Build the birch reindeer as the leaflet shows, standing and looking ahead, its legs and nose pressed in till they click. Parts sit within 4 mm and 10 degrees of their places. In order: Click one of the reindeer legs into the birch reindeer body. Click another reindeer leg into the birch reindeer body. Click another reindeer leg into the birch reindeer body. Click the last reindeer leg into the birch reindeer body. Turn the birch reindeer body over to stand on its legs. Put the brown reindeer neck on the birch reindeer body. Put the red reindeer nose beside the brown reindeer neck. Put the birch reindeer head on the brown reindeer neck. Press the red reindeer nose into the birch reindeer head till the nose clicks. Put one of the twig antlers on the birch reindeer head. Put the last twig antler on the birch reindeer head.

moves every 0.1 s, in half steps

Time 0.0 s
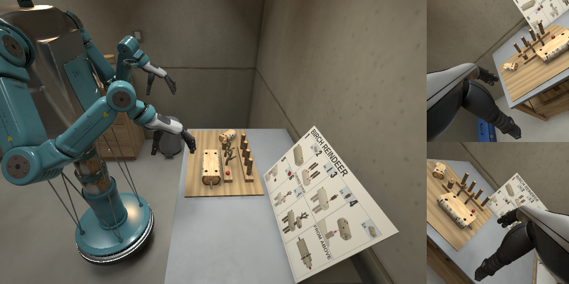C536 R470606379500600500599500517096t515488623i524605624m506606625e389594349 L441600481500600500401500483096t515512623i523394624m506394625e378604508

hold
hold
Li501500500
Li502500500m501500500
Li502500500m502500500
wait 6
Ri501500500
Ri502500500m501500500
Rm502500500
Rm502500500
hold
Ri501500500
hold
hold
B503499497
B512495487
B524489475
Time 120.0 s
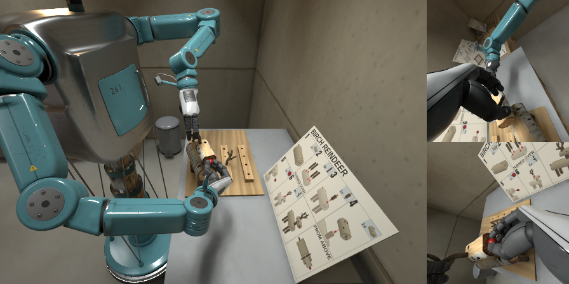C536 R500617376469500595582550527008t515535623i524557625m506559625e425588316 L482598394500600500468500595034t515477624i524429626m507428625e496530484

L500470500
L500440500e491454505
L503414503e487432514
L509400508
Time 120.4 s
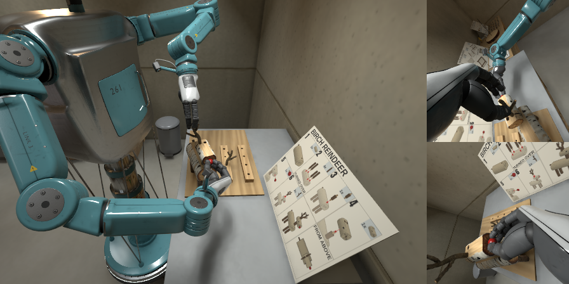C536 R500617376469500595582550527008t515534623i523556624m507559625e425589316 L483585394500600500468500595034t515477624i524428626m507428625e495522486

L525400522
L542406538498502501500
L557420552
L567436558499502502500
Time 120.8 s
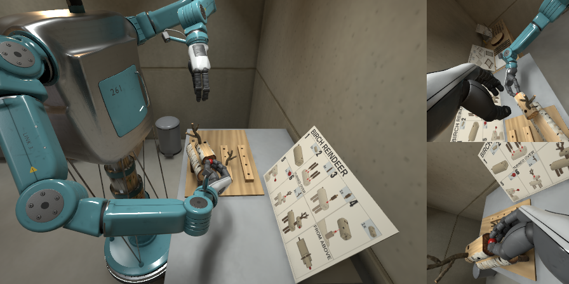C536 R500617376469500595582550527008t515534623i523556624m507559625e425589316 L492566403500600499468501595034t515477624i524428626m507428625e491513497

L574464564
L578494567500502500500e485522565
L572532563500502500500e490534553
L562564555500502500500e494546543
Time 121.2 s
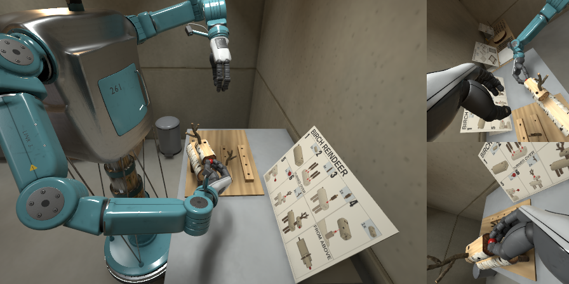C536 R500616376469500595582550527008t515534623i523556624m507559625e425588316 L507567416499600498470501595034t515477624i524428626m507428625e488518510

L549590542500502500500e498552530
L538600531e500554523
L526606524498502501500e501552512
L520608519
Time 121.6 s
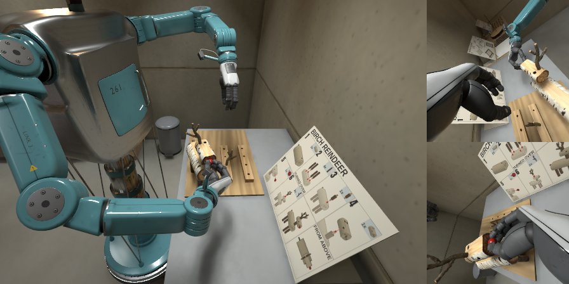C536 R500617376469500595582550527008t515534623i523556624m507559625e425588316 L514588422498600497471502596034t515477624i524428626m507428625e488529515

L516608514
L512610511500500500500
L509612508498502501500
L508610506498502501500e504550486
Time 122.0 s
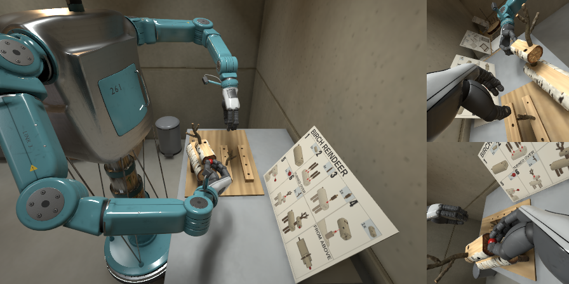C536 R500617376469500595582550527008t515534623i523556624m507559625e425588316 L517612425497600496472503596034t515477624i524428626m507428625e488541514

L505608505498502501500e505548480
L502602501
L501584502
L501562502
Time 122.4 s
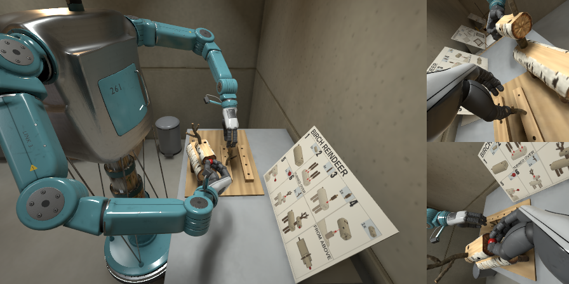C536 R500617376469500595582550527008t515534623i523556624m507559625e425588316 L517631425497600496473503596034t515477624i524428626m507428625e489551510

L501532502
L500510500
hold
L500500500
hold
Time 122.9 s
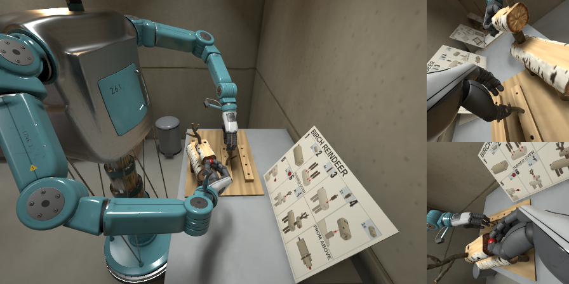C536 R500617376469500595582550527008t515534623i523556624m507559625e425588316 L517634425497600496473503596034t515477624i524428626m507428625e489553509

L502512499
L501532498
L501554498500502500500
L499572498
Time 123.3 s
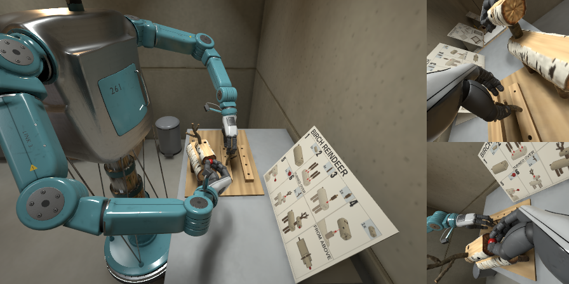C536 R500617376469500595582550527008t515534623i523556624m507559625e425588316 L518640425497600496473503596034t515477624i524428626m507428625e489557507

L500576500
L500568500e493540477
L500554500e494532481
L500540500e494526485
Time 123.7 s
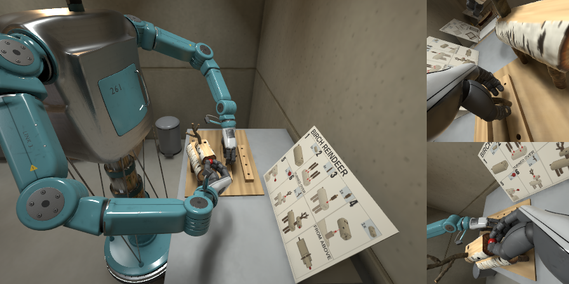C536 R500617376469500595582550527008t515534623i523556624m507559625e425588316 L518654425497600496474503596034t515477624i524428626m507428625e487566502

L501526502
L500510500
Rt503517494i498492497
hold
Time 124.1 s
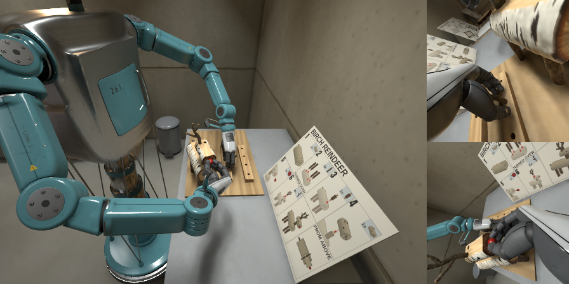C536 R500617376469500595582550527008t515534623i523556624m507559625e425588316 L517658425497600496474503596034t515477624i524428626m507428625e486568501

hold
hold
Lt500496500i500504500m500503500
Lt500494500i500507500m500505500
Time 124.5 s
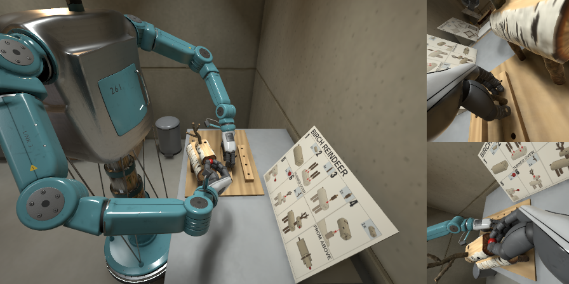C536 R500617376469500595582550527009t516534623i523557624m507559625e425588316 L517658425497600496474503596030t515475625i524431626m507430625e486568501

Lm500505500
Lt500495500i500507500m500505500
Lt500496500i500507500m500505500
Lt500496500i500507500m500505500
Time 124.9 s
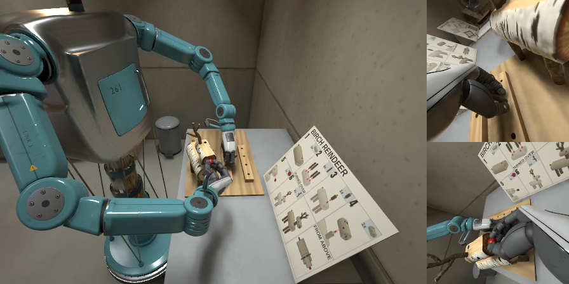C536 R500617376469500595582550527009t516534623i523557624m507559625e425588316 L517658425497600496474503596016t515469625i524440626m507437625e486568501

Lt500495500i500507499m500505500
Lt500495500i500507499m500505500
Lt500495500i500506500m500506500
Lt500500499i500502500m500506500
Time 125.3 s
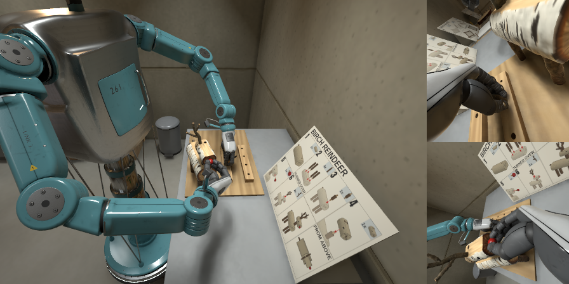C536 R500617376469500595582550527009t516534623i523557624m507559625e425588316 L517657425497600496474503596006t515465625i524446626m507443626e486568501

Li500499500m500506500
Lt500494499i499503499m500501499
Lt501489497i499505498m500501498
hold
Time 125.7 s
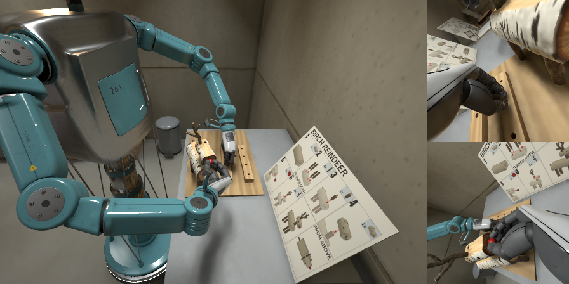C536 R500617376469500595582550527009t516534623i523557624m507559625e425588316 L517658425497600496474503596004t515464624i524447626m507444625e486568501

L500498500t501491498i499506498m499503498
L502486499t501493498
L502470499
L500456500
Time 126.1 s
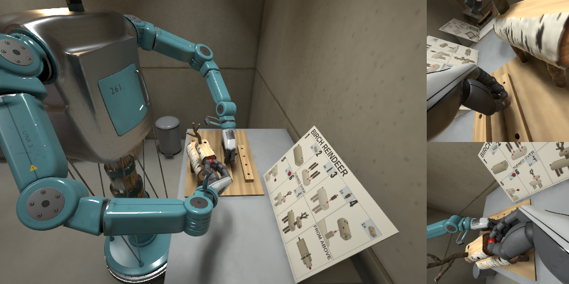C536 R500617376469500595582550527009t516534623i523557624m507559625e425588316 L518653425497600496473503596003t515464624i525447626m506444625e487566502

L500448500
L500430500e510450522
L500408500e510440526
L500394500t501491498m500504499e506436529
